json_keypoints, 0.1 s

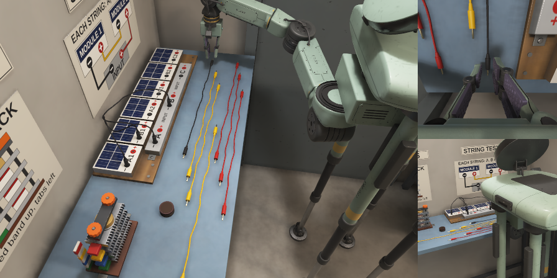R 631 -485 59, 0 0 -100, 100 -5 0, 20. Camera 499 699 806, 8 -67 -74, -99 -12 -1
{"arm": {"points": [631.3, -485.2, 178.8, 611.1, -484.3, 58.8, 651.2, -486.5, 58.8]}}

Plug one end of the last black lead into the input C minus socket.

{"arm": {"points": [631.6, -484.2, 177.1, 611.6, -483.1, 57.1, 651.7, -485.4, 57.1]}}
